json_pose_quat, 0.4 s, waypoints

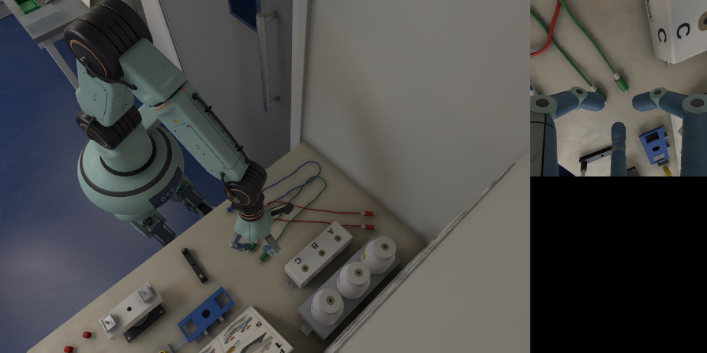R 442 -33 65, 13 -13 -98, 37 -91 17, 35, tips 0 -26 133, 22 13 132, -22 13 132. Base. Camera 656 -250 922, -31 40 -86, 84 54 -5
{"arm": {"position": [0.442, -0.033, 0.065], "rotation": [0.077, 0.976, 0.195, 0.052], "gripper": 0.035, "thumb": [0.000, -0.026, 0.133], "index": [0.022, 0.013, 0.132], "middle": [-0.022, 0.013, 0.132]}, "base": [0.000, 0.000, 0.000]}

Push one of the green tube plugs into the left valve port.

{"arm": {"position": [0.451, -0.034, 0.021], "rotation": [0.077, 0.974, 0.207, 0.051], "gripper": 0.036, "thumb": [0.000, -0.025, 0.132]}}
